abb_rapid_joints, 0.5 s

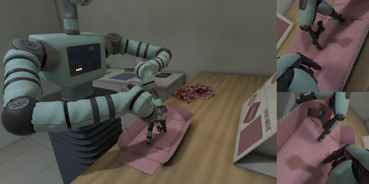R joints 62 42 -60 92 98 -63 -7, 498 -46 12, 0 -1 -100, 22 97 -1, 58, tips 13 -10 103, 13 84 105, 5 37 62. L joints 71 43 -73 116 75 -94 100, 428 53 26, -20 6 -98, -93 29 21, 62, tips 13 12 103, 13 -89 104, 5 -37 63. Torso joints 230. Base. Camera 746 -498 376, -54 77 -34, 83 55 -8
T_ROB_R: MoveAbsJ [62.1,41.8,-59.8,91.9,97.5,-63.1,-6.6], vmax, fine, tool0;
T_ROB_R: g_MoveTo 58.3;
T_ROB_R: Set_thumb [12.8,-10.4,103.3];
T_ROB_R: Set_index [12.9,84.3,105.1];
T_ROB_R: Set_middle [4.7,36.6,62.5];
T_ROB_L: MoveAbsJ [70.5,43.2,-73.3,116.3,75.2,-94.0,100.4], vmax, fine, tool0;
T_ROB_L: g_MoveTo 62.4;
T_ROB_L: Set_thumb [13.2,12.2,102.5];
T_ROB_L: Set_index [12.6,-88.6,103.8];
T_ROB_L: Set_middle [5.2,-36.9,62.9];
Set_torso [230.1];
Set_base [0.0,0.0,0.0];

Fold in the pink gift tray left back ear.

T_ROB_R: MoveAbsJ [62.4,41.4,-60.5,91.1,97.3,-63.8,-6.2], vmax, fine, tool0;
T_ROB_R: g_MoveTo 43.7;
T_ROB_R: Set_thumb [12.5,-10.0,103.6];
T_ROB_R: Set_index [13.7,74.3,107.1];
T_ROB_R: Set_middle [4.7,36.6,62.4];
T_ROB_L: MoveAbsJ [72.5,41.3,-72.9,108.2,83.0,-92.9,93.6], vmax, fine, tool0;
T_ROB_L: g_MoveTo 59.8;
T_ROB_L: Set_thumb [12.2,9.6,103.4];
T_ROB_L: Set_index [12.6,-88.1,103.9];
T_ROB_L: Set_middle [5.2,-36.0,62.3];
